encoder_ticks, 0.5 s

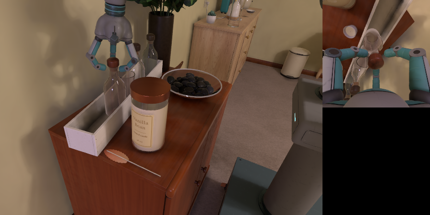R joints -25 51 7 46 -3 69 18, 750 252 204, 13 0 -99, 98 14 13, 51, tips 0 -36 164, 31 17 164, -31 17 164. Camera 291 798 522, 35 -75 -56, -88 -47 6
1761,2631,2126,2576,2013,2830,2256,51,0,-36,164,31,17,164,-31,17,164

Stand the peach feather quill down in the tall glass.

1761,2618,2115,2570,2014,2855,2266,55,0,-37,166,33,19,167,-32,19,166
